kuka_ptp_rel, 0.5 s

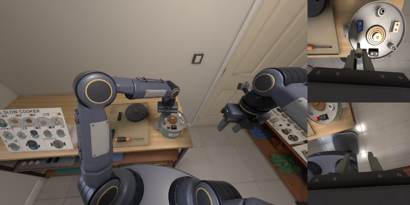R joints -6 -15 5 106 -18 92 11, 282 -264 1222, 0 0 -100, 0 -100 0, 48. L joints -29 40 9 91 -24 65 55, 427 -27 1055, 0 0 -100, 7 -100 0, 20. Torso joints 579. Base. Camera 51 7 1592, 67 8 -74, 11 -99 0

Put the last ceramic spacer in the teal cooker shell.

R: PTP_REL {A1 0.00, A2 -0.07, A3 0.00, A4 0.04, A5 0.00, A6 0.01, A7 -0.01}
L: PTP_REL {A1 0.31, A2 1.79, A3 -0.78, A4 1.79, A5 -0.84, A6 -3.63, A7 0.66}
L: GRIP(9.5)
